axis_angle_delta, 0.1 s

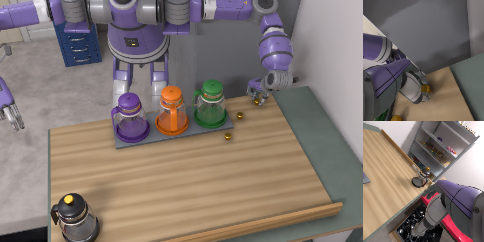R 532 -298 253, 0 -1 -100, 82 58 0, 87, tips 15 -4 125, 24 97 126, 6 98 125, -10 40 66. L 211 516 36, 0 1 -100, 86 50 0, 21, tips 15 -27 125, 24 -62 125, 6 -63 125, -10 -40 66. Base. Camera 1325 257 1125, -67 -3 -74, -4 100 0

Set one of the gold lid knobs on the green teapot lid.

right gripper: 8.7; thumb: 0.0 0.0 0.0; index: 0.0 0.0 0.0; middle: 0.0 0.0 0.0; ring: 0.0 0.1 0.0
left position: 0.0 0.0 0.1; gripper: 0.5; thumb: 0.1 -1.0 -0.2; index: -0.1 0.2 -0.1; middle: 0.0 0.4 -0.1; ring: 0.0 0.0 -0.3
base: 0.0 0.0 0.0
